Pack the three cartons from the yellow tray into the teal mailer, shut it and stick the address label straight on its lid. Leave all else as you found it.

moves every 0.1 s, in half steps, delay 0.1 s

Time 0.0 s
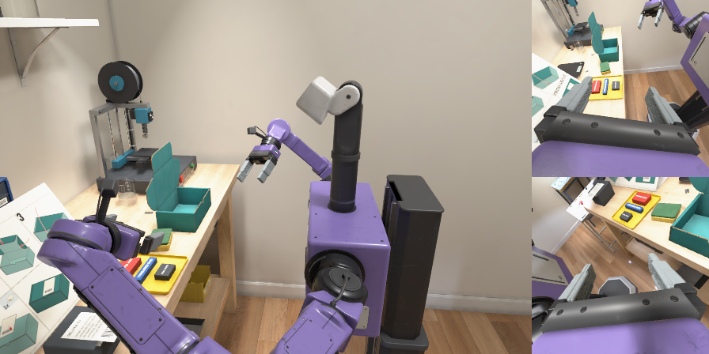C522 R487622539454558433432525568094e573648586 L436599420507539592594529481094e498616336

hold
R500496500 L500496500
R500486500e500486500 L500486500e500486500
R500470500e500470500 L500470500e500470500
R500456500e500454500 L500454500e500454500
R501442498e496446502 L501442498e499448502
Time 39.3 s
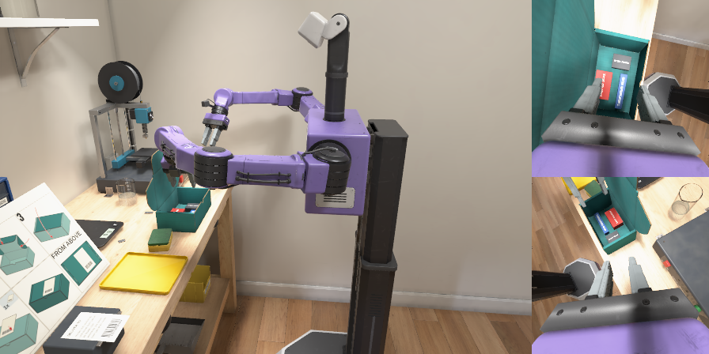C522 R440617619472578444410500544030e540580669 L427634560505590544599500489063e469584467

R413502463518468496500 L480432351
R414502465518468496500 L471434360503502500500
R414502465518468496500 L455440378
R420504467516472495500 L423458422
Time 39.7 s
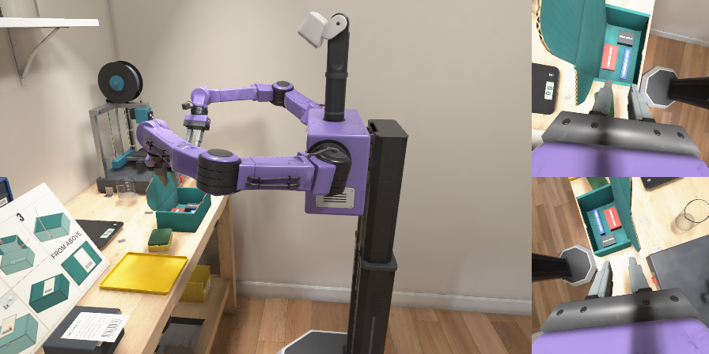C522 R425617613485584448403499526030e519572658 L423622535505589546599501488030e475579448

R431504472515474496500 L398476470501500498500
R453504483 L403490504
R475502494 L428498517
R493500500502498501500 L463500513
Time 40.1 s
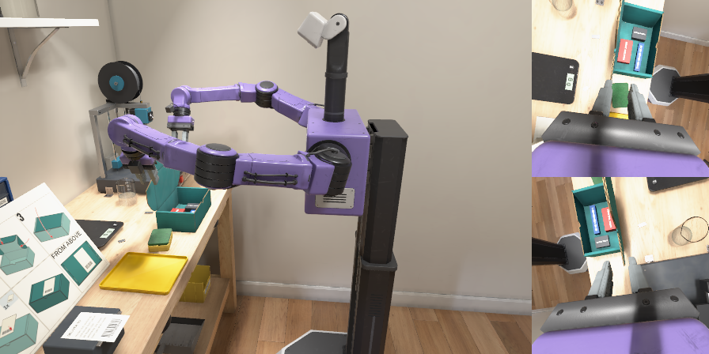C522 R414618608495588453401500512030e502570643 L408618529506588547599500488030e473577453

hold
hold
R501498498500500500500
hold
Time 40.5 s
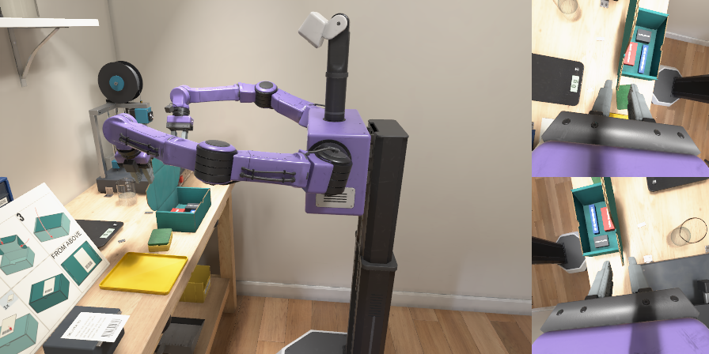C522 R414618608494588454401500512030e501570642 L405618530505588547599500488030e472577459

hold
hold
hold
hold
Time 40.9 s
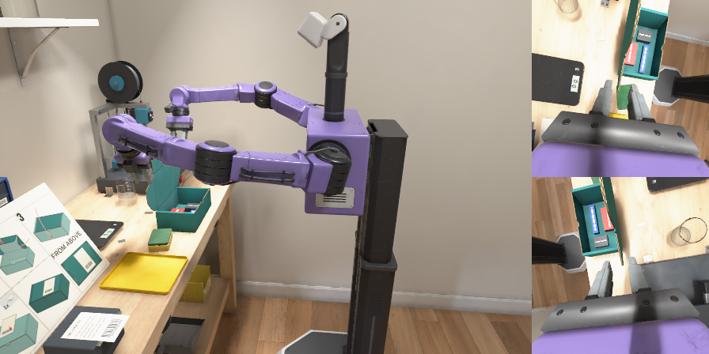C522 R414618608494588453401500512030e501570642 L405618531505588547599500488030e472577459

R501498498 L500500500
hold
hold
L502498501
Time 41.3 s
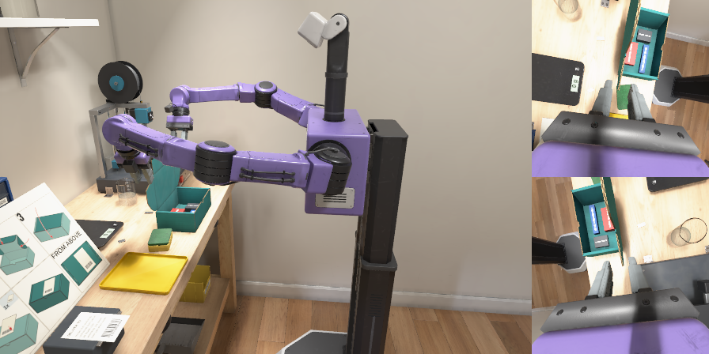C522 R414618608494588453401500512030e501570642 L405618530505588547599500488030e472577459

hold
hold
R499506494503500500500 L502506504497500500500
R498512489508500499500 L502512511492500501500
R498526476520500497500 L502526524480500503500
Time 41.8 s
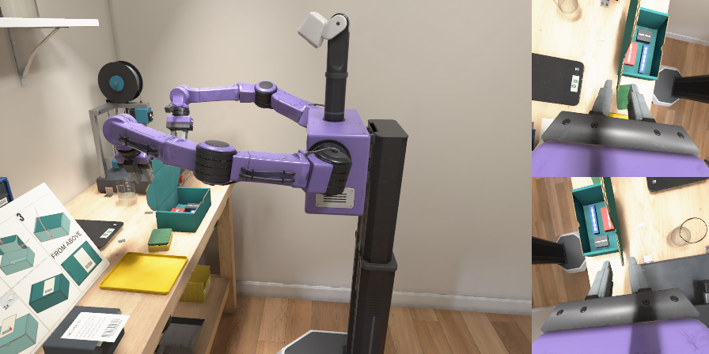C522 R414618608495589454401500512030e501570642 L405618531505589546599500488030e472577459

R496538465530500497500 L504538535470500503500
R494544461532500496500 L505544541468500504500
R494542464531500498500 L503542540470500503500
R497528473521500498500 L503528527478500503500
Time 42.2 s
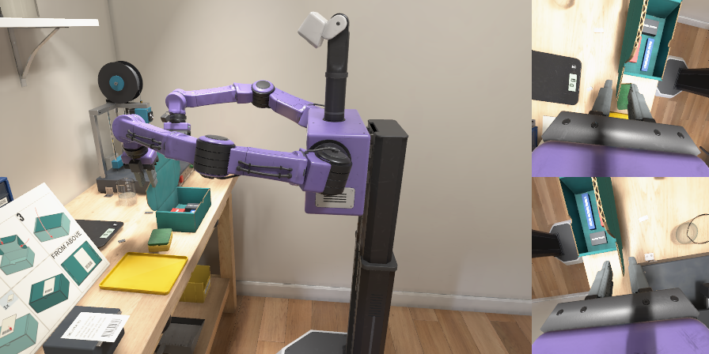C522 R413624602497595469401500512030e498569637 L406624537504595532599500488030e471576467

R499516484513500499470 L501516516487498501470
R502504494506508499500 L502506504494492501500
R504500498502518501500 L506502502499482502500
R508498496500540500500 L510500500500460500500
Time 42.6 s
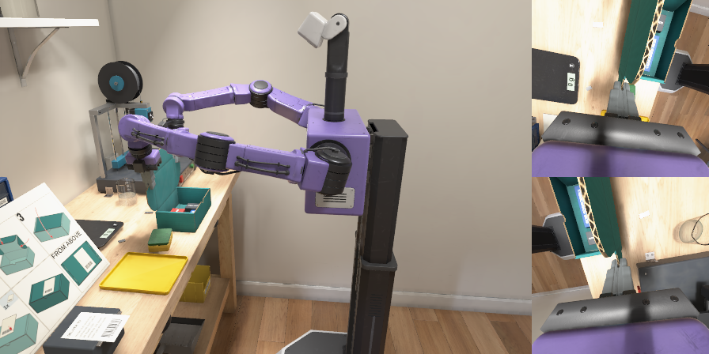C522 R413627600497597476401500514002e496568634 L406627539502597524600500491002e470576474

R514498495500562500500 L514500501500438500500
R516498492500578500500 L518500503500422500500
R517500490500586500500 L518500506500416500500
R515500489500588500500 L517500507500412500500
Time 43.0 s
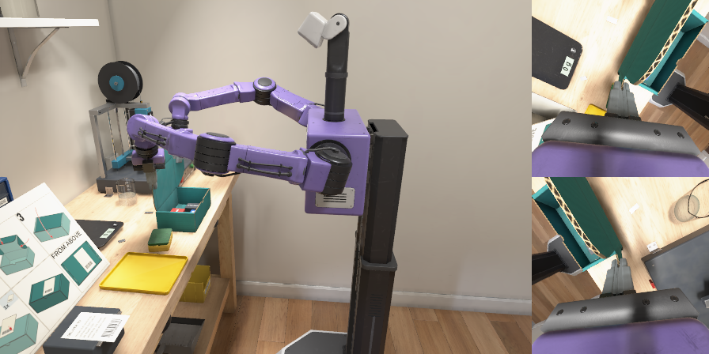C522 R415627599488597479412500548002e500566638 L408627539493597524597500526002e471575467

R514500488500588500500 L516500509500412497500e503494492
R512498484500588500500e514470495 L515500513500412497500
R510498483500588500500 L515500513500412497500
R507498483500588500500 L512500514500412500500
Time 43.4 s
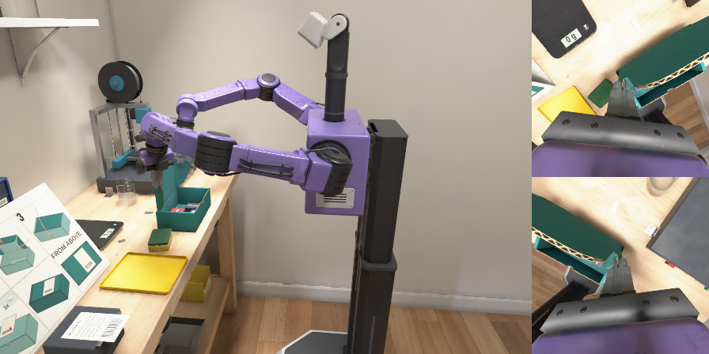C522 R417627597479597488448500585002e503562640 L411627541483597517571500570002e472573465

R506498482499586502500 L511500515500412500500
R505500484499582502500 L508500516500416500500
R506500485498576506500 L509502514502424504500
R517506487500554520500 L519506509504446518500
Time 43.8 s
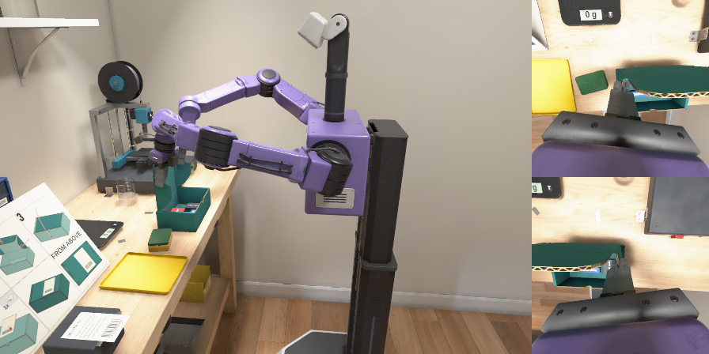C522 R419627594476597499495500600002e503557636 L413627544476597507527500596002e472571469

R530510492502534538500 L533512502506468536500
R545518493504514555500 L545520496507486552500
R554524495506506564500 L554526495507494562500
R554532495508502568500 L553534492509498566500
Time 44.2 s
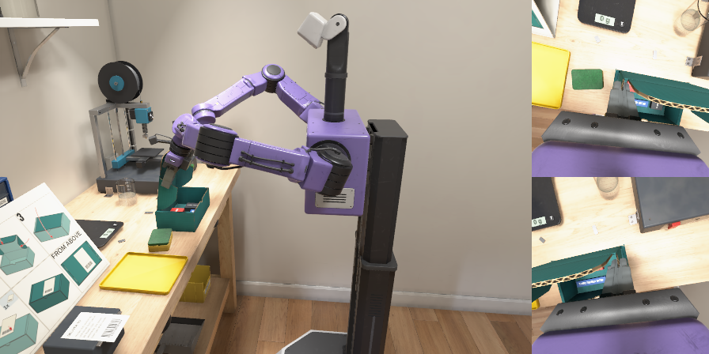C522 R423629592454589507515500599002e508553639 L418629544454589504509500600002e473569466

R550540497506500569500 L550542492509498569500e504500481
R544546495506500569500 L543548492508500570500e496506509
R538550496506500569500 L538552493508498570500
R532552496506502569500 L532554494508500570500
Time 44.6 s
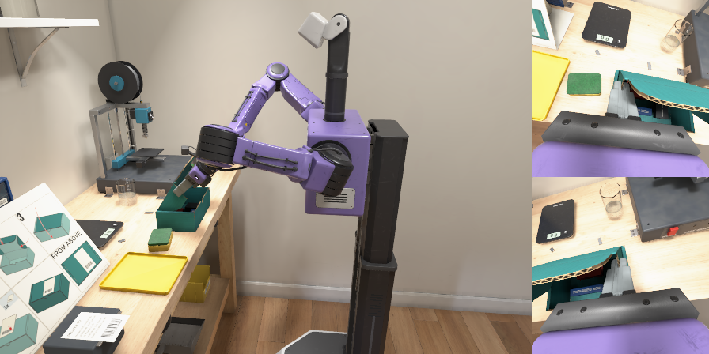C522 R432636591422562510514501599002e512553643 L426636543422563508509499600002e474568461

R528552496506500566500 L528554496509500569500
R521544495503500554500 L520546497507500558500
R512532497502500538500 L514532498506500542500
R505512496501500516500 L506514499503500520500
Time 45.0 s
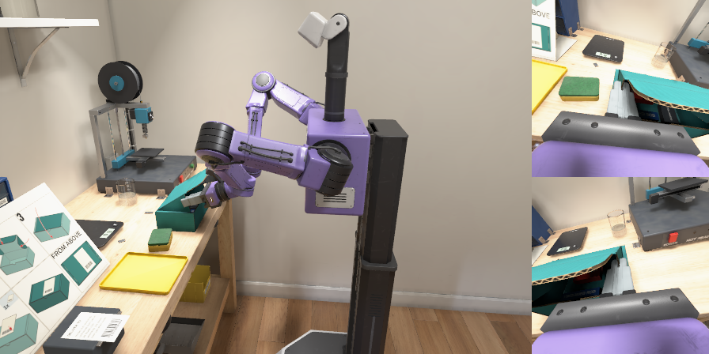C522 R436644591405529512513502599002e500560635 L430644543405530510510497599002e471570474

R500496500501500496500 L501498498498500499500
R492474501499498467500 L491476499493500472500
R484458505500498446500 L483458500489502450500
R474448506498498432500 L473448500487504433500
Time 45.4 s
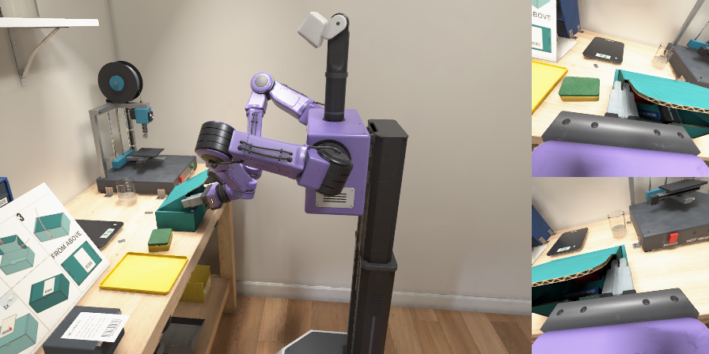C522 R436643591407534512513501599002e499561634 L430643543406534510510499599002e471571476

R469446505495498429500e577462554 L467448501489504430500
R472454502494498444500e549478531 L471458499493504442500
R480468500494498464524 L478470499497502460524
R488482499496498482500 L487484501498502479500
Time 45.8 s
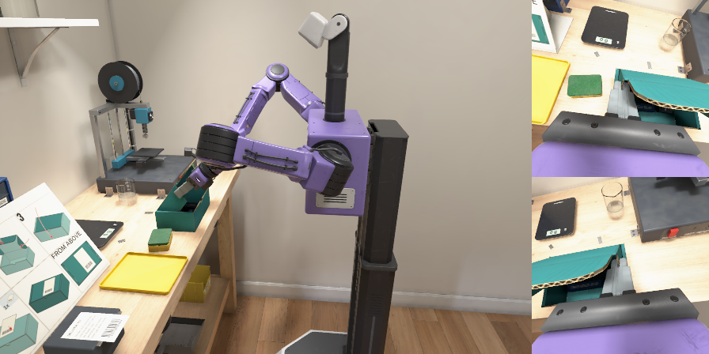C522 R431635592427567509510499599002e513553644 L426635543426566509513501599002e474568461

hold
hold
hold
hold
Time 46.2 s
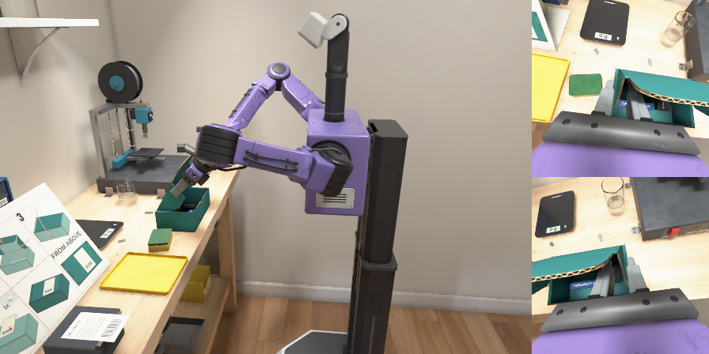C522 R430634591430571507510500600026e514552644 L424634543430571509513501599026e474568460

hold
hold
hold
R500502500
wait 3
